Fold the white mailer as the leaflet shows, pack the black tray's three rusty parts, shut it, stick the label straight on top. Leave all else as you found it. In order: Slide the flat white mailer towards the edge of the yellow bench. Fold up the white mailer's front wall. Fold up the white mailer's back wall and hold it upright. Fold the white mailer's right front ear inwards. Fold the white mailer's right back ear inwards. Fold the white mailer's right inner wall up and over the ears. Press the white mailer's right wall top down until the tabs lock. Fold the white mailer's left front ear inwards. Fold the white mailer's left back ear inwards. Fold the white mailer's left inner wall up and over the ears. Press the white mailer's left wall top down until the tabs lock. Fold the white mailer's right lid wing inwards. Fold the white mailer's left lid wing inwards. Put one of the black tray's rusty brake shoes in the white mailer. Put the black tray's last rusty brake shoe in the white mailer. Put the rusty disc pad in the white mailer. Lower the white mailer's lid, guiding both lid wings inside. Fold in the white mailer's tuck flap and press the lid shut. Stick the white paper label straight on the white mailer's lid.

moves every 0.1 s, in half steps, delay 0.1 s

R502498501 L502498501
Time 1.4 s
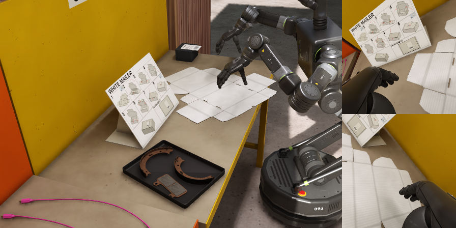C532 R567711746500600500400500500096t515488623i521606624m504606625r487607622l472604602e611684820 L559707645500600500600500501096t515512623i521394624m504394625r487393622l472396602e621694586

B500504495
B499513483
B498526466
B498538450
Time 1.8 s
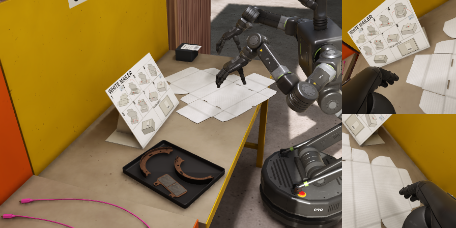C532 R569711747501600499400501503096t515488623i521606624m504606625r487607622l472604602e613684820 L557706647500600500600500497096t515512623i521394624m504394625r487393622l472396602e619694585

B498547439
B498552432
B498554430
B498551434
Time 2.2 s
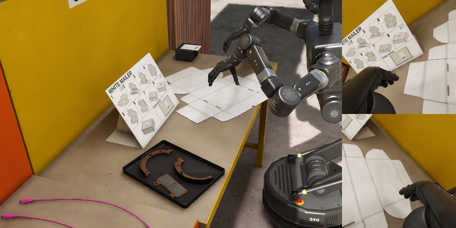C532 R578710746500600500402500521096t515488623i521606624m504606625r487607622l472604602e633684811 L548707649500600500598500479096t515512623i521394624m504394625r487393622l472396602e599695579

B498545441
B498535453
B499525467
B499512484
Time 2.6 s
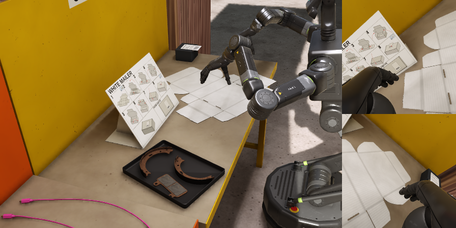C532 R586711744500600500407500537096t515488623i521606624m504606625r487607622l472604602e653684799 L541707654500600500593500464096t515512623i521394624m504394625r487393622l472396602e578694577

hold
hold
hold
hold
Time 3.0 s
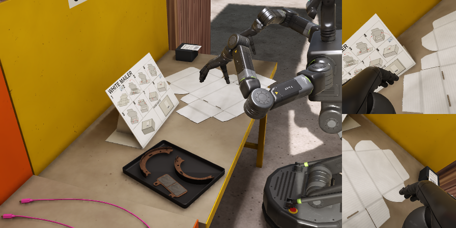C532 R587711745500600499408500538096t515488623i521606624m504606625r487607622l472604602e656684797 L540706656500600500593500462096t515512623i521394624m504394625r487393622l472396602e575694577

hold
hold
hold
hold
